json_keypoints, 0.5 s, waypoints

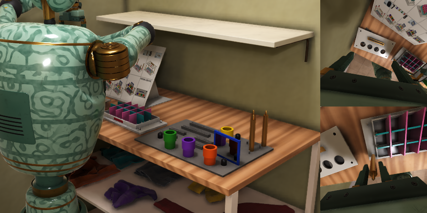R 452 89 107, -1 0 -100, -27 -96 1, 29. L 575 313 320, 0 0 -100, 0 -100 0, 110. Base. Camera -1055 -1008 685, 83 45 -33, 47 -88 -1
{"right": {"points": [453.2, 89.3, 226.9, 458.7, 112.5, 106.7, 445.2, 65.1, 107.1]}, "left": {"points": [575.7, 312.7, 440.1, 575.5, 247.6, 320.2, 575.3, 377.6, 320.1]}, "base": [0.0, 0.0, 0.000]}

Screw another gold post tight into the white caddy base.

{"right": {"points": [453.2, 74.6, 296.0, 457.5, 98.0, 175.9, 447.1, 50.0, 176.2]}, "left": {"points": [575.4, 312.7, 440.2, 575.2, 247.7, 320.2, 575.0, 377.7, 320.2]}, "base": [0.3, 0.1, 0.000]}
